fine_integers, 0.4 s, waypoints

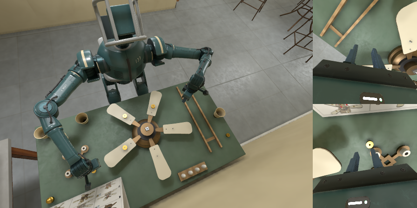R 566 -360 84, 0 0 -100, 16 -99 0, 34. L 375 303 195, 0 0 -100, 57 -82 0, 40. Base. Camera 681 -127 1024, -36 25 -90, 37 92 11
56648,-36001,8359,-31269,-2571,28,3414,37525,30348,19544,-29950,-9380,-59,4017,0,0,0

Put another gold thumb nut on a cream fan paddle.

57063,-37819,4978,-30866,-5625,-37,3414,37496,30322,19561,-29948,-9378,-56,4017,-11,5,-4
